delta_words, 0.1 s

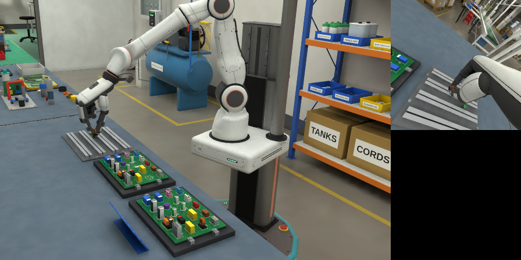R -371 528 1416, 1 100 0, -88 0 -48, 0, tips 22 54 176, 25 77 178, 9 61 93, -14 57 84, -30 57 75. Base. Camera 605, 1 35 94, 100 -3 0

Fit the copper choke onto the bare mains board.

R right 32 up 3 near 38 tipaway 0t502521493i502478491m500500497r500501497l500501498 B500500500
